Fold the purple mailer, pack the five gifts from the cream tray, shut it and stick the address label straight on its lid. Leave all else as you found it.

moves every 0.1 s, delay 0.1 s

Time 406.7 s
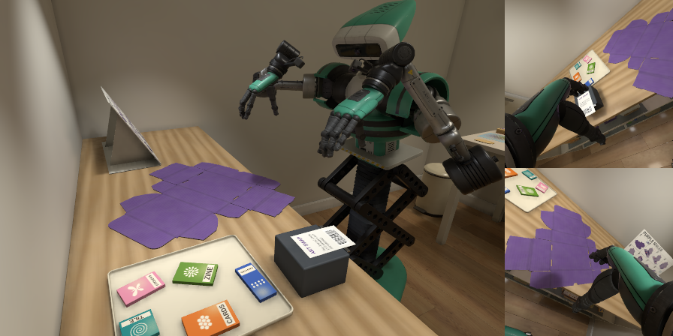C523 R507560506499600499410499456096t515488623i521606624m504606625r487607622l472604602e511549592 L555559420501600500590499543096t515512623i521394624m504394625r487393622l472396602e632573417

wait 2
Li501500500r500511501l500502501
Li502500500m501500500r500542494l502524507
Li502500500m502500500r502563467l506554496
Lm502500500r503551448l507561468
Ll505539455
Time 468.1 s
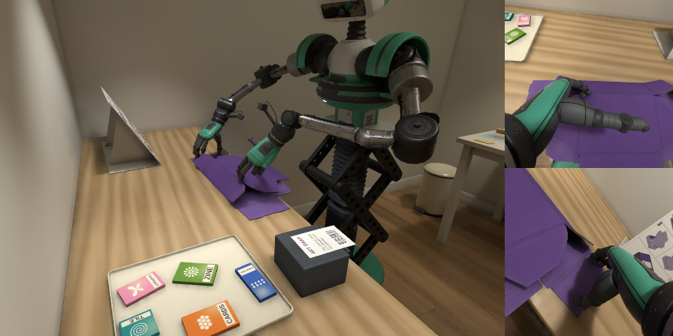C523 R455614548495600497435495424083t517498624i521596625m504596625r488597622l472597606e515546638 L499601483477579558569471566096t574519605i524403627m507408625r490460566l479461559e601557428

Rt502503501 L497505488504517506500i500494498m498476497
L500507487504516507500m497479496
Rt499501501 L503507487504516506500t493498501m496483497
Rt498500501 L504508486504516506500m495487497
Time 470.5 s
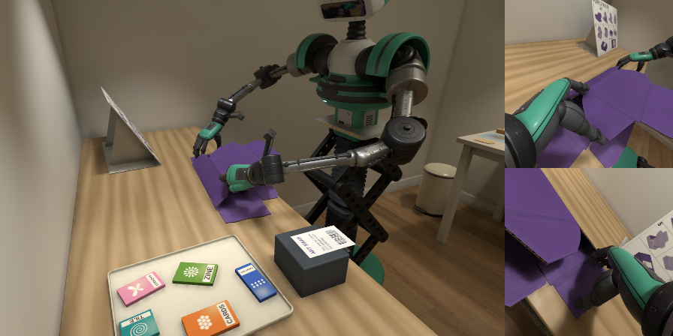C523 R456614547495600497435494424085t512496624i521596625m504596625r488597622l472597606e515546638 L494601463514561578598500482096t515512623i524396625m506396626r490460566l479461559e592560432

Rt497501500 L492504495m499496499
Rt498502500 L493504496
L493505496
Rt499502500 L492506495m497497500
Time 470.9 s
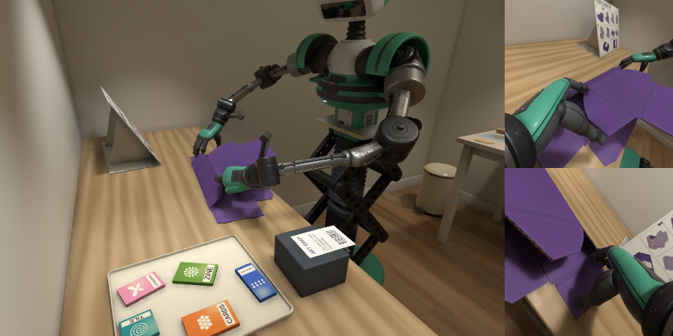C523 R456614547495600497435495424085t512496624i521596625m504596625r488597622l472597606e515546638 L491601462514561578598501482096t515512623i524396625m508394625r490460566l479461559e589560434

Rt500502500 L492506495
Rt500502500 L493506496m495497500
Rt501502500 L496505497
Rt501502500 Lm494496499
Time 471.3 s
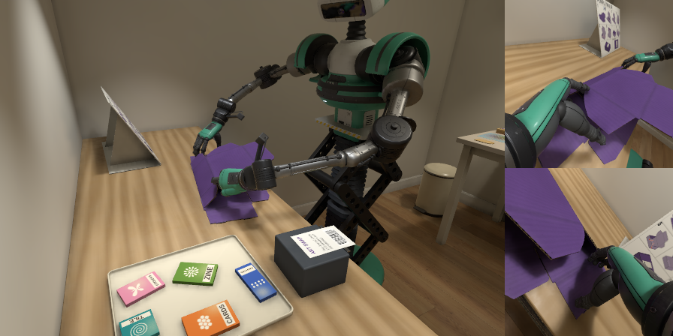C523 R456614548495600497435495424084t513497624i521596625m504596625r488597622l472597606e515546638 L489603460513561578598501482096t515512623i524396625m507393625r490460566l479461559e586560435

Rt501503501 L499503498499499499500m495498500
Rt501503501
R499506502t502503501 L500504499
R499505502t502503501 L503504501m495499499
R499504502499499501500 L507503503499498499500e513498493
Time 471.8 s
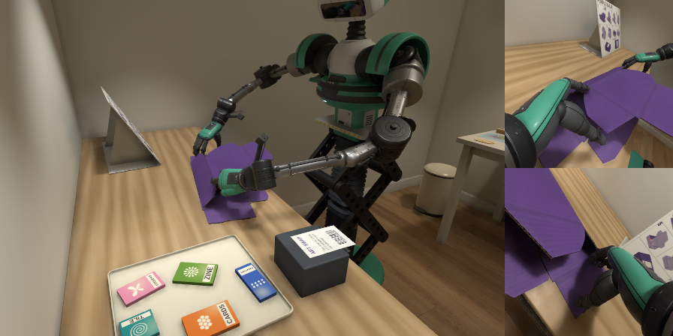C523 R455614548495600497435495424084t514497624i521596625m504596625r488597622l472597606e515546638 L489603461513561578598501483096t515512623i524396625m507392625r490460566l479461559e587561435

R500503501499497501500t502503501 L510503505499497499500
R500503501499496501500 L513503505500496499500m497502501
R500503501499496501500 L514501506500496499500m499504501
R500503501499496501500t501504500 L514501506500496499500m499505502
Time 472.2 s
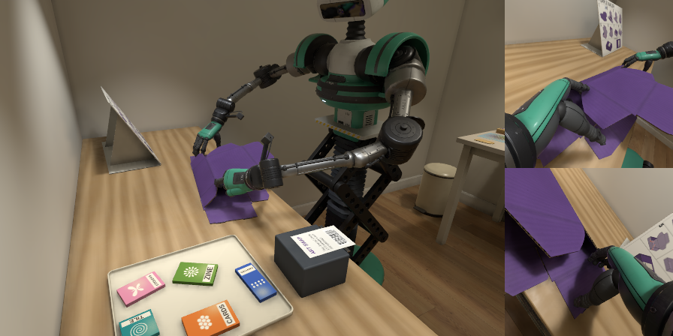C523 R455614548495600497439494421085t515496624i521596625m504596625r488597622l472597606e515546638 L494603463509562578599501488096t515512623i524396625m502389624r490460566l479461559e595560431

R500503501499496501500 L513501506500496499500m500506501
R500503501499495501500t500505500 L512502507501496499500m500506501
R500503501499495501500 L513502507501496499500m501506501
R499503501500496501500 L513502507500496499500
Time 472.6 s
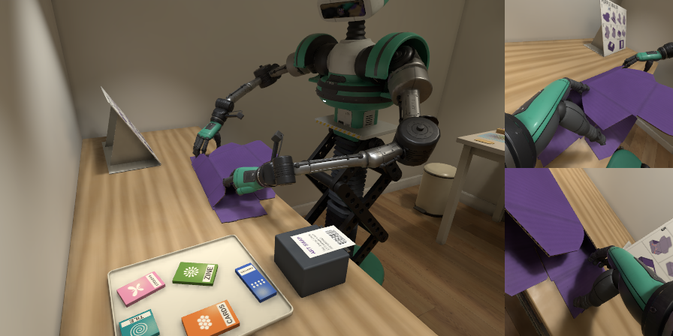C523 R456614548495600496443494418085t516496624i521596625m504596625r488597622l472597606e515545638 L499603465504562579600501494096t515512623i524396625m502392625r490460566l479461559e604560429

R499503501500496501500t499506501 L513501508500496500500m502506502
R499503500499495501500 L513501508501496500500
R499503500499495501500 L512501508501497499500m502505501
R500503500499496501500t499506501 L512501509500497499500m503504501
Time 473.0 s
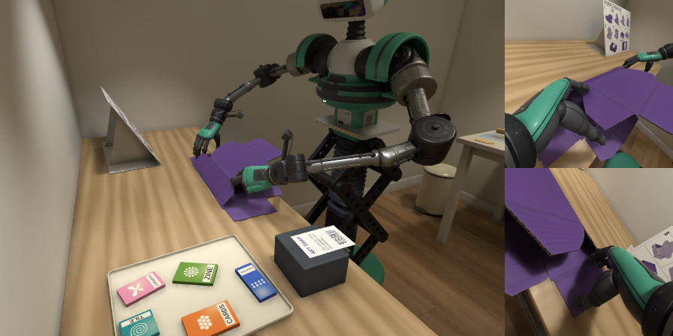C523 R455614548495600496449494414084t515497624i521596625m504596625r488597622l472597606e515545638 L505603468499562579600501501096t515512623i524396625m505395626r490460566l479461559e611558427

R500503501499496501500 L512501509500497499500
R500503501499497500500 L509500507501498500500m502503500
R500503500499498500500t500507501 L504500504501499500500
Lm501501500
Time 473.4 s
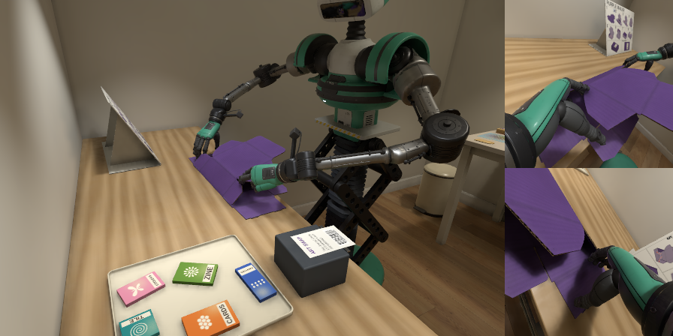C523 R455614548496600496453494412084t514497624i521596625m504596625r488597622l472597606e514545638 L508603470495562579600500506096t515512623i524396625m506396626r490460566l479461559e616556426

Rt501507502 L499501501
Lm501500500
R500505500 L499500501
R500507501 L498499501
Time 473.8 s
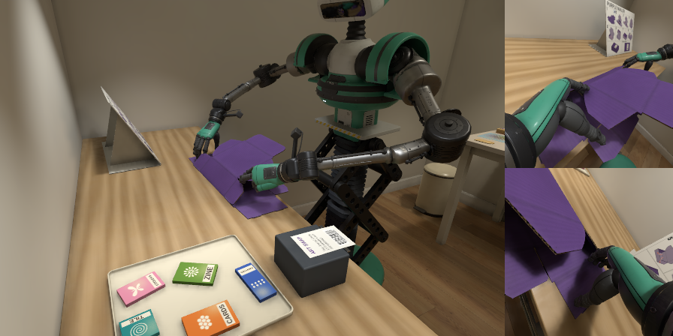C523 R455614548495600496453494412084t514497625i521596625m504596625r488597622l472597606e514545638 L508603470495562579600500506096t515512623i524396625m507395626r490460566l479461559e616556426

R500508501t502507501 L496496501m500499500
L494493500
R500508501 L492491500
Rt502508500 L490490500i500498499
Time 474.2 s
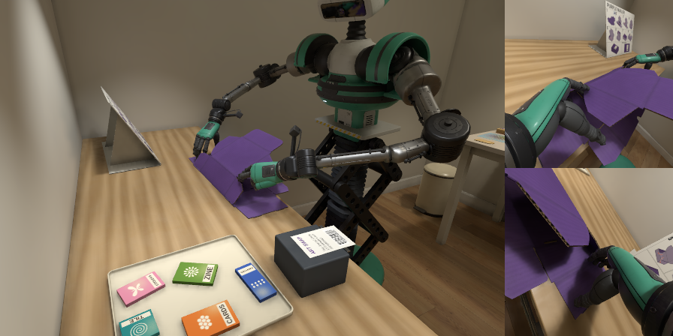C523 R455614548496600497453495412084t514497625i521596625m504596625r488597622l472597606e514545638 L506601470495561579600500506096t515512623i524396625m506394626r490460566l479461559e615556426

L489491499
L487491498i500497499m501499499e489497499
L486492496
Rt502509501 L485493494i500495498m501498499
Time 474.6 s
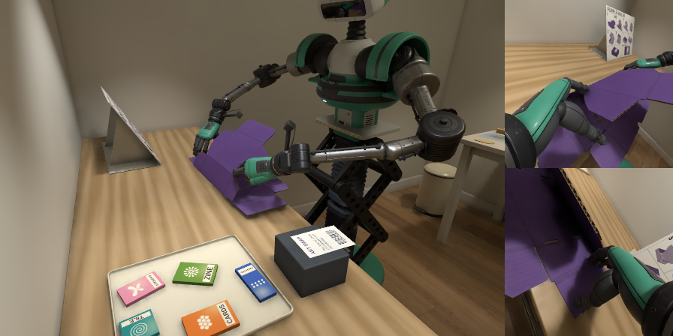C523 R455614548496600497453495412084t515497624i521596625m504596625r488597622l472597606e514545637 L502597469496561579600500506096t515512623i524395624m506395625r490460566l479461559e611555426

L486495494m501498500
L486496494m501498500
Rt502509502 L487497494m501497500
L487498494
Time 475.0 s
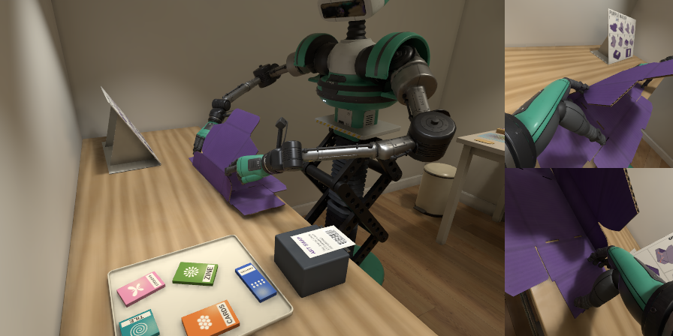C523 R455614548496600497453495412084t515497624i521596625m504596625r488597622l472597606e514545637 L496595466496561579600500505096t515512623i524394624m506394625r490460566l479461559e606556427

L488499494i500499500
L489500493m500501500
Rt502509501 L490501494i500499500
L490501495m499501500
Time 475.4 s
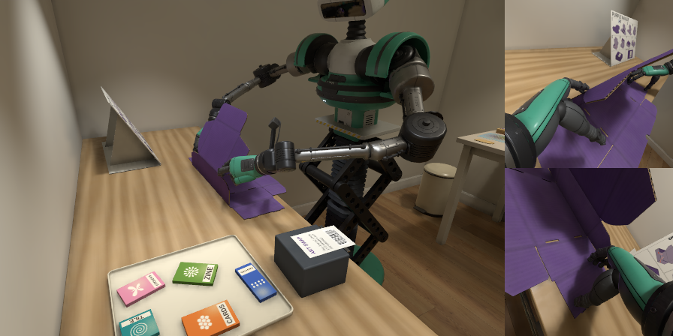C523 R455614548496600497453495412084t515497624i521596625m504596625r488597622l472597606e514545637 L492595463496561579600500505096t515512623i524394624m507393625r490460566l479461559e601557428

L490501495
Rt503509501 L490502495
L490503495
L490503496
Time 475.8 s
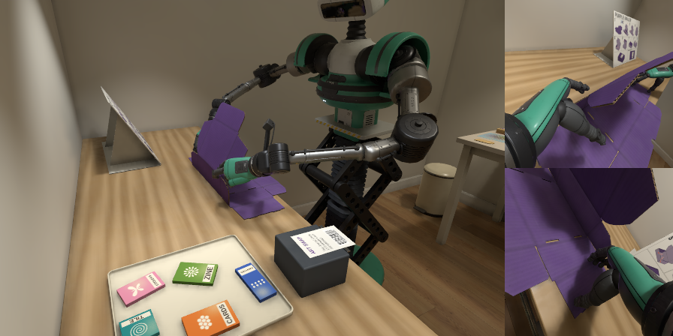C523 R455614548496600497453495412084t515497624i521596625m504596625r488597622l472597606e514545637 L488595461496561579600500505096t515512623i523395625m506393625r490460566l479461559e597558429

L490503495
L490504495
L493503496
hold
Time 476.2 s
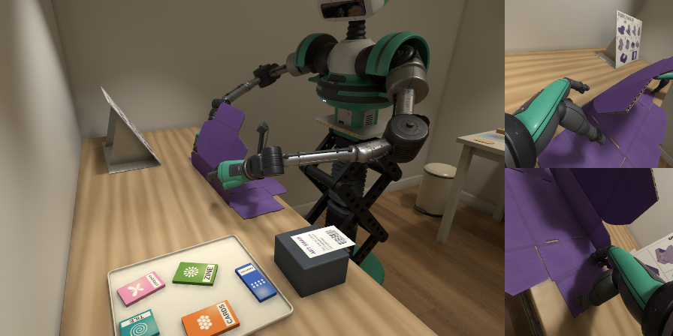C523 R455614548496600497453495412084t515497624i521596625m504596625r488597622l472597606e514545637 L485596459496561579600500505096t515512623i523395625m506393625r490460566l479461559e593559431

hold
hold
L499501500
R501506500 L501501495
R501501500 L510501477
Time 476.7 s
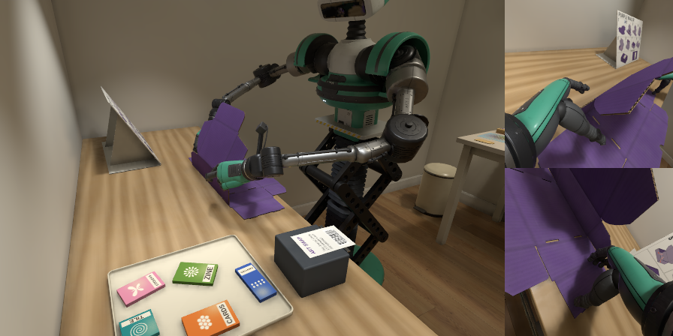C523 R455614548496600497453495412083t515498624i521596625m504596625r488597622l472597606e514545637 L485596458496561579600500505096t515512623i523395625m506393625r490460566l479461559e593559431

R501495500t503509501 L519501460499500499500e513493491
R502490499498500502500t502508501 L523500457498501500500e514491491
R503488499498500503500t499497500 L523500464496503502500
R507489499498500503500t498493499 L521500476493505503500
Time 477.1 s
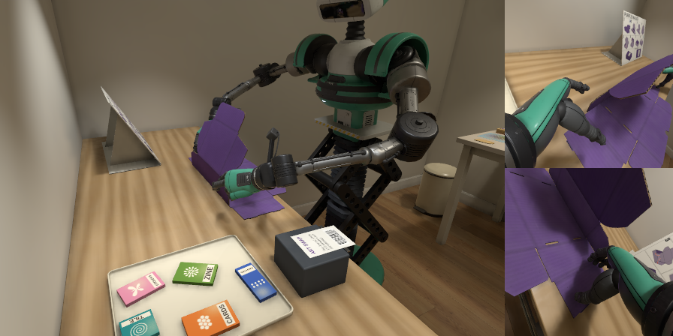C523 R456610548493600495453492412077t517504625i521596625m504596625r488597622l472597606e515543639 L495597440496565576600503503096t515512623i523395625m506393625r490460566l479461559e599556428

R510493501498500503500t498492499 L519501488490506504500
R512496500498500504500 L516500498487508506500
R513497499498500505500 L514501503485509506500
R514497498497500505500 L514501505485510506500
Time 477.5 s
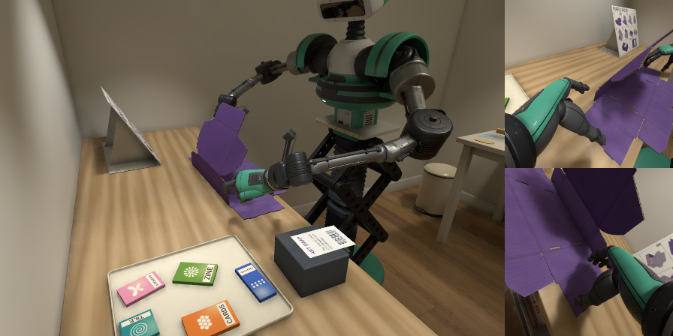C523 R461609547488599492454487412083t515498624i521596625m504596625r488597622l472597606e518541643 L501598439498577564599509492096t515512623i523395625m506393625r490460566l479461559e606554425

R514497499497500505500 L515501506485510507500
R514497499497500505500 L515501506485509507500
R514497499497500505500 L515501506485509507500
R514498499498500505500 L515501506485510507500
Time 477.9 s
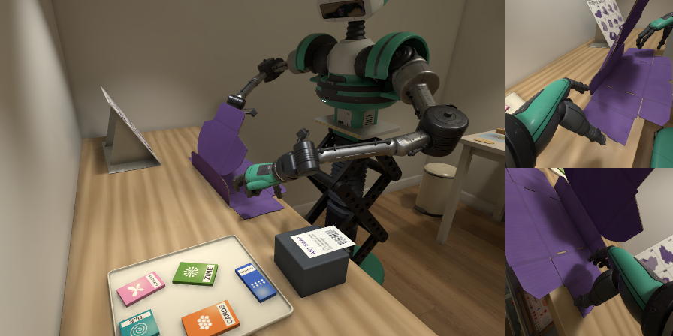C523 R466607547480597488455480413083t515498624i521596625m504596625r488597622l472597606e521538646 L507599441497589545596516475096t515512623i523395625m506393625r490460566l479461559e613550424

R515498499498500505500 L515502506485510506500
R515498499498500505500 L515502506485509506500
R514497498497500505500 L514502507485509507500
R514497497497500505500 L510502509485510507500
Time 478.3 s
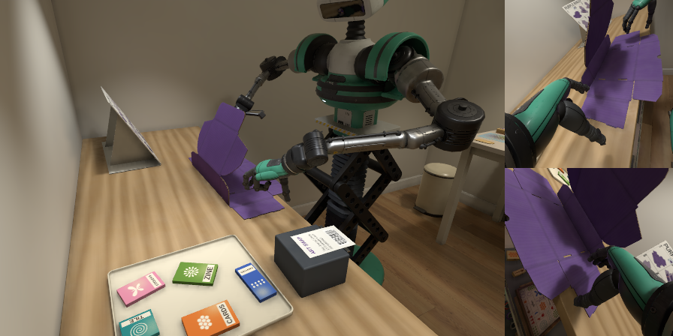C523 R473606546472595484457472414083t515498624i521596625m504596625r488597622l472597606e524537649 L514600443491597521588517456096t515512623i523395625m506393625r490460566l479461559e620547422

R515498497498499505500 L505503512485510507500
R515499496498499505500 L498503516485509507500
R516499494498500504500 L493504519485509507500
R516499493498500504500 L489504521485510507500e490503500
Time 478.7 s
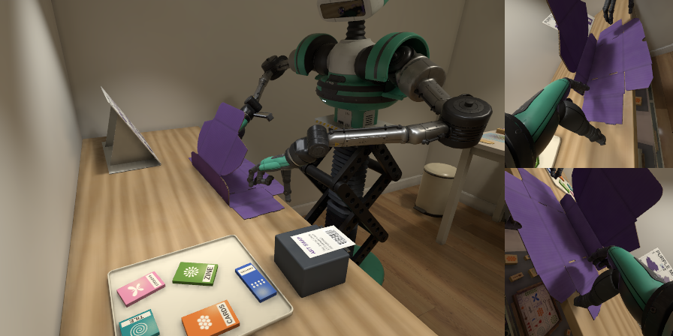C523 R479605543465592481460467415083t515498624i521596625m504596625r488597622l472597606e526537650 L512602449483598500579514441096t515512623i523395625m506393625r490460566l479461559e621546422

R516499493498500505500 L488504522485510507500
R516499493498500505500 L487504523485509507500
R516498493497500504500 L487505524485509507500
R516498493497500504500 L486506523485509506500
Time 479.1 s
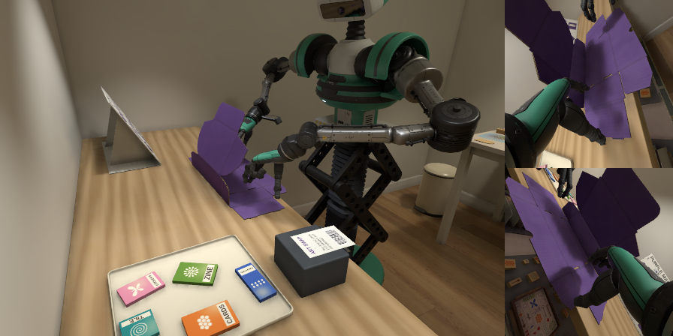C523 R485605541460589478462462416083t515498624i521596625m504596625r488597622l472597606e527540650 L507604457473595483570508429096t515512623i523395625m506393625r490460566l479461559e615550423

R514499494498500504500 L485507523487508506500
R511500495499500503500 L482508523490506505500
R507500496 L479510522493504503500
L477511520
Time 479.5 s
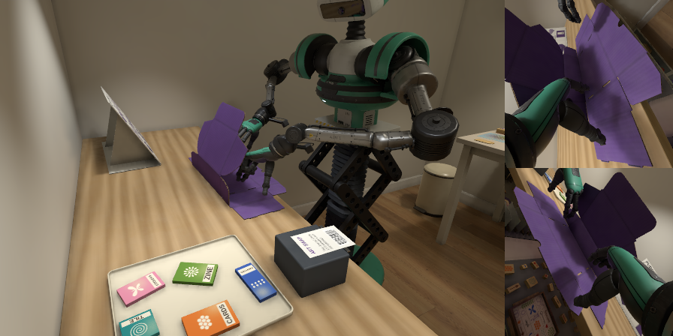C523 R490604538456586476463458417083t515498624i521596625m504596625r488597622l472597606e528543650 L499608466465589471563500422096t515512623i523395625m506393625r490460566l479461559e606557427

L478512518499501501500
L482513513
L488513508
L492512504
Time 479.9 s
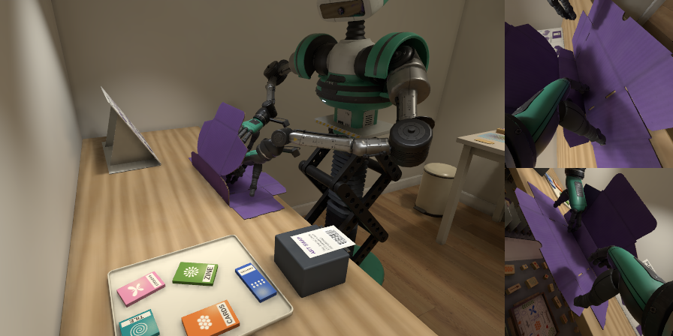C523 R490604538456587476463458417083t515498624i521596625m504596625r488597622l472597606e528543650 L491613472464589471563500422096t515512623i523395625m506393625r490460566l479461559e598562432

L495511503
hold
L500506500
Li503498499
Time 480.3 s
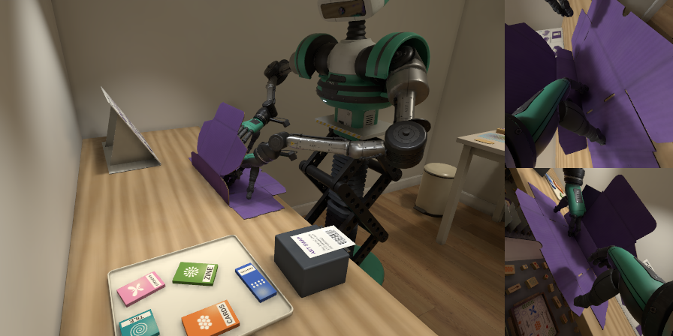C523 R490604538456587476463458417083t515498624i521596625m504596625r488597622l472597606e528543650 L489615473463588472562502422096t515513623i521395625m506393625r490460566l479461559e597563433

Li504498499
hold
Li505497499
hold
R499500500 Li505496499
Li505496499
Li505497499
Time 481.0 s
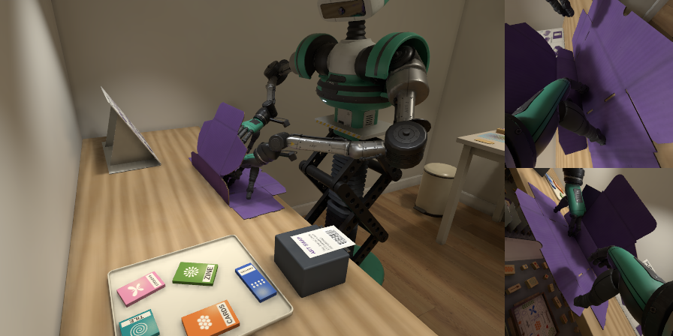C523 R490604538456587476463458417083t515498624i521596625m504596625r488597622l472597606e528543650 L489615473462588472562502422096t515513623i522395624m506393625r490460566l479461559e597563433

Li505498499
Li505498499
L501506500
L501508500i506498499
L501509500
Lt500499500
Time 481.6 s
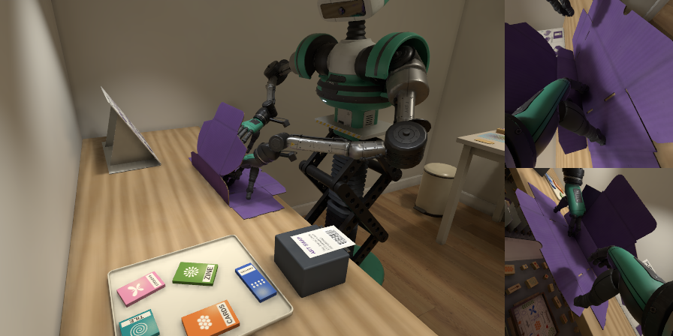C523 R490604538456587476463458417083t515498624i521596625m504596625r488597622l472597606e528543650 L489615473462588472563503422096t515513623i523395624m506393625r490460566l479461559e597564433

hold
hold
R501501499499500501500i500499500m500499500l500502499
R514506493496499507500t500506500i500494500m500494500r500494500l500498501e505513498 Li507496498
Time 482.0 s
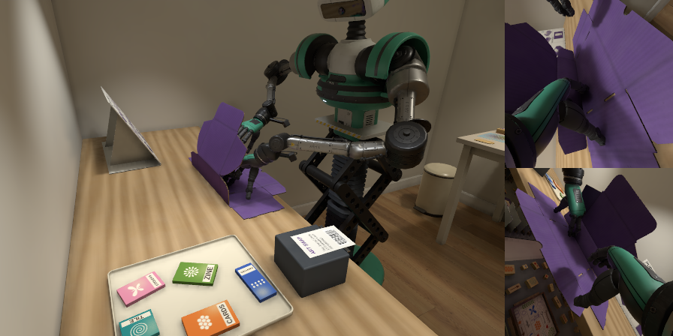C523 R491604538454585475464457417083t515498624i521595625m504595625r488596622l472598605e529543650 L489615473462588473563503422096t515513623i523395625m506393625r490460566l479461559e597564433

R528510486494499514500t500512500i500488500m500488500r500489500l500493503 Lt501499501
R535511482492500516500t500512500i500488500m500488500r500489500
R535512482492500516500t500511500i500488500m500488500r500489500l501491502
R531514483493500514500t500503500i500495500m500495500r500495500l501493501
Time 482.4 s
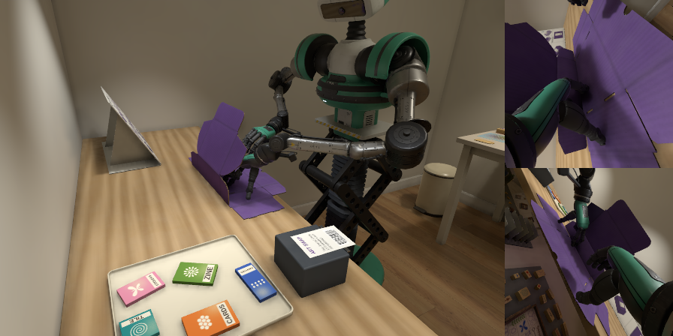C523 R504608531438572467475443422057t515510625i521582625m504582625r488584622l472590609e537558647 L489615473462588472563503422096t515513623i523395624m506393625r490460566l479461559e597564433

R525515484494499511500t500503500i500496500m500495500r500495500l500494500 Lt501498500
R514517484496499507500t500503500m500498500r500497500l500495500 Li507496498
R504518485r500497500l500495500 Li507495497
R494514485500500501500t500501500i500498500l500497500
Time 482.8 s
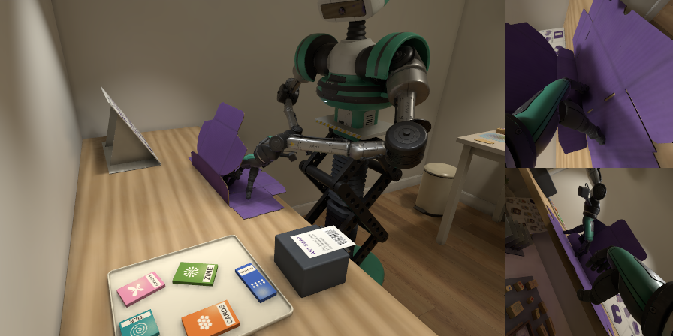C523 R511615524431562463482436426049t516514625i521578625m504578625r488579622l473582609e545570641 L489615472462588472563503422096t515512622i523395624m506393625r490460566l479461559e597564433

R487509486t500505500i500496500m500498500 Li508494497
R481505487t500502500i500499500m500499500 Lt500501499
R478502489t499501500i500501500 Lt500503498
R485500493m500501500 Lt500504498i507494496
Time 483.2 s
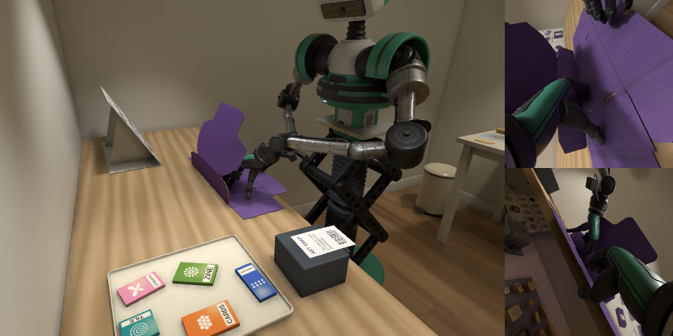C523 R504618519430562463483436425045t515517625i521576625m504577625r488578622l473580609e544575636 L489615472462588472563503422096t515513622i524394624m506393625r490460566l479461559e597564433

Lt500503499
Lt500499502i507493496
hold
R498498501499500499500 Lt500498502
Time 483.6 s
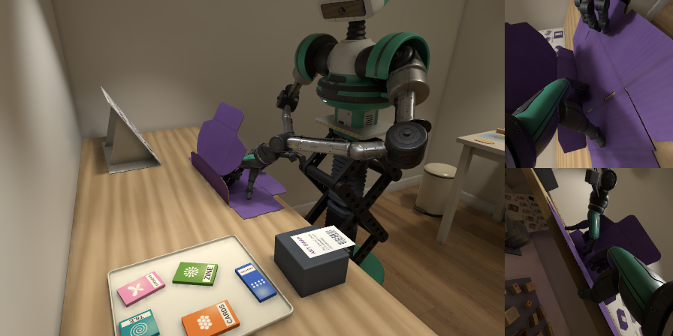C523 R502618518431562463483436425046t515516625i521577625m504578625r488578622l473580609e543575635 L489615472462588472563503422096t515514622i524392623m506393625r490460566l479461559e597564433

R496490500499503495500 Lt501497501
R494481500498506491500
R492478499498507488500e494497500 Lt501497501
R490480498498509486500e492499497 Lt501497501
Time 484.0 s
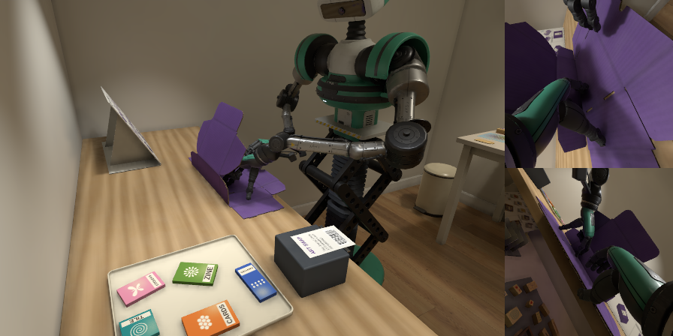C523 R501612518436569466470437429049t516513625i521577625m504578625r488578622l473580609e542574636 L489615472462588472563503422096t515513622i524390623m506393625r490460566l479461559e597564433

R488482497498510484500 Lt501497501i506497498
R488484497498510484500t499505499 Lt501496501
R486486496500511484500t499506499
R485488496501511484500t499508499 Li506498498
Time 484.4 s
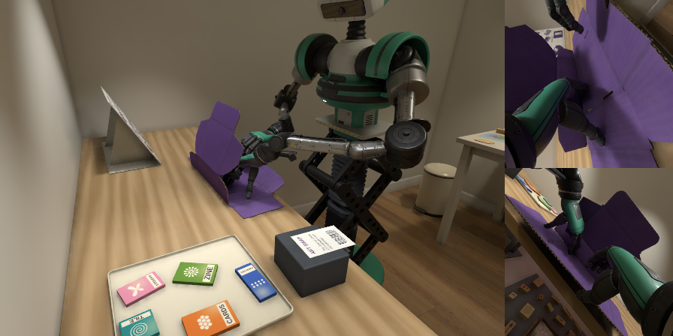C523 R496606518449582473445445437051t515512624i521577625m504578625r488578622l473580609e539576632 L489615473462588472563502422096t514513622i524390623m506393625r490460566l479461559e597564433

R484489495501511484500
R483491494502511484500t500509500 Li506498499
R482493494503511484500 Lt501499500i506499499
R481495493504511485500t501510500 Lt501501499
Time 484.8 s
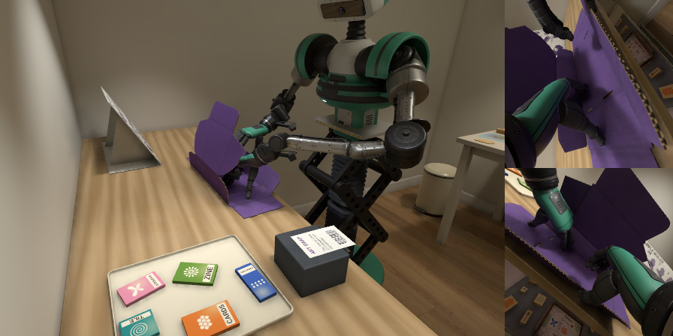C523 R490603516469594483422465448051t513512624i521577625m504578625r488578622l473580609e535579623 L489615473462588472563502423096t515513622i524390623m506393625r490460566l479461559e597564433

R480497492505510486500t502511499 Lt501503498i507500499
R478499491505508487500e483504470
R477502489505504489500t503511499e482500473 Li507500499
R477505487504502491500t503511499e484499475
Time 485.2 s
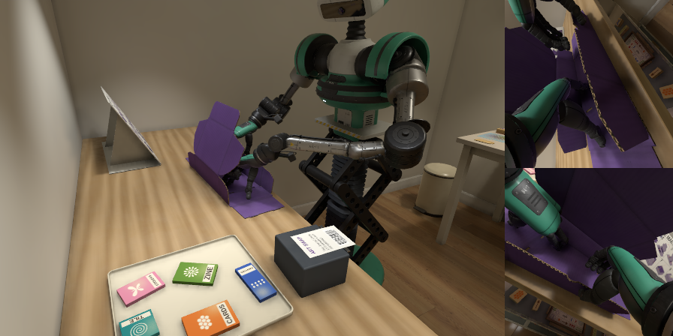C523 R482603513485599492413483453047t513516624i521577625m504578625r488578622l473580609e528581611 L489616473462588472563503422096t516515620i524391623m506393625r490460566l479461559e597564434

R479508489504501493500t503510499 Lt500501500i507500499
R483509491503500494500t504509500 Li507501499
R489507494
Rt504507500
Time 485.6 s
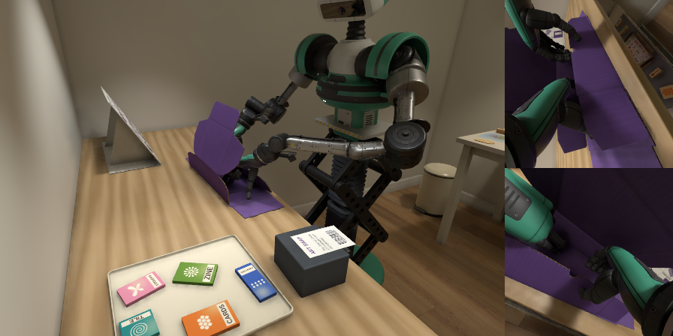C523 R477605510493600496413492452046t513517624i521577625m504578625r488578622l473580609e524581604 L488616473462588472563503422096t515516620i524391623m506393625r490460566l479461559e597564433

hold
Rt505507499 Li506501500
hold
Rt505506499 Lt499500500
R498502499 Li507501500
Li507502500
Lt501500500
hold
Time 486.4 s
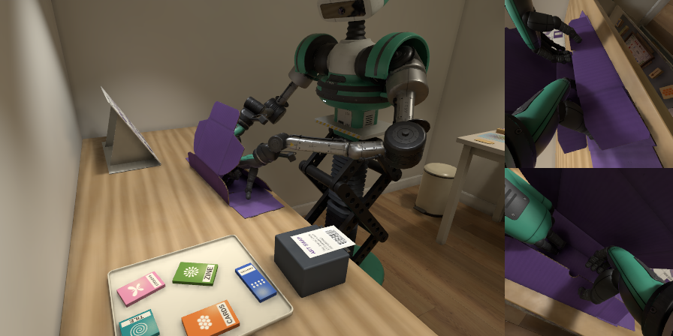C523 R477605510493600495413491452046t516516625i521577625m504578625r488578622l473580609e524581604 L488615473462588472563503422096t515516620i524391623m506393625r490460566l479461559e597564433

Rt505506500
hold
Rt505505500
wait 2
Rt504505500 Lt501500500
hold
Li506502500
Lt502500500
hold
R499502499t503502500i500503500m500502500r500502500l500502500
R500498499499500503500t503496500i500508500m500508500r500508500l500508500
R502494500498499505500t503488500i500513500m500513500r500513500l500512499
R504491500497499506500t503481500i500516500m500517500r500516500l500513497
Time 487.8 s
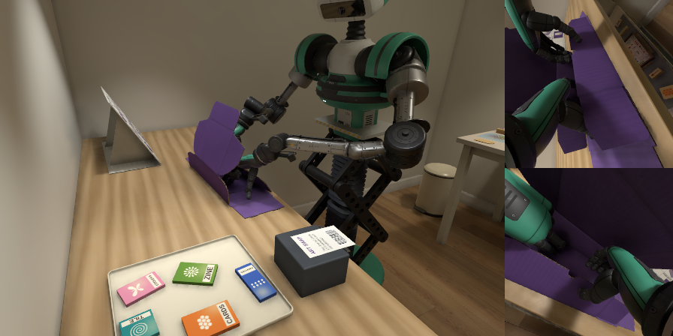C523 R477604510490599494413489452055t516513625i521583626m504583625r488583622l472586609e525581605 L488615473462588473563503422096t516516620i524392623m506393625r490460566l479461559e597564433

R505489501496499506500t503479499i500517500m500517500r500517500l500512495 Lt500499501
R505488501496499507500t502477495i500512499m500516500r500515500l500509496 Lt499497502
R505487500496500508500t501484494i500509498m500510500r500510499
R505486499496500508500t499491496l499507496 Lt500497502
